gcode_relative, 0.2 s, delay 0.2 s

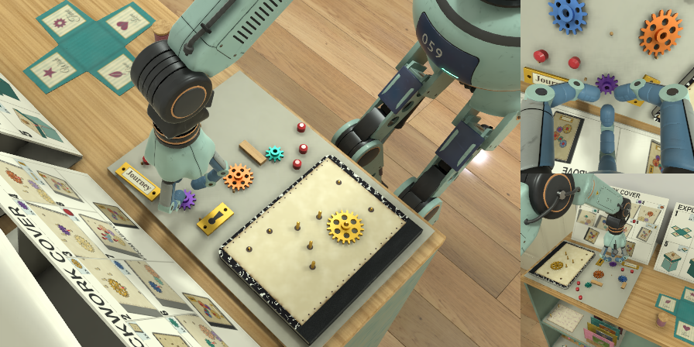R 611 -4 843, 1 0 -100, -4 100 0, 19, tips 0 -18 132, 15 9 133, -15 9 133. Camera 839 442 1713, -33 -39 -86, -80 60 3

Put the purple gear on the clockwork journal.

G91 G1 X-0.1 Y-0.1 Z-9.3 A-0.1 B-0.4 C-2.4 S19.5
